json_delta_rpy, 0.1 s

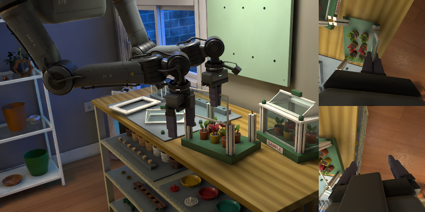R 463 22 210, 0 0 -100, 0 -100 0, 94. L 456 264 219, 0 0 -100, -22 -98 0, 7. Base. Camera 1044 -840 643, -58 75 -32, 80 59 -7

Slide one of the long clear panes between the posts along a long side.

{"left": {"position": {"x": 0.7, "y": 0.2, "z": -10.6}, "grip": 0.00}}
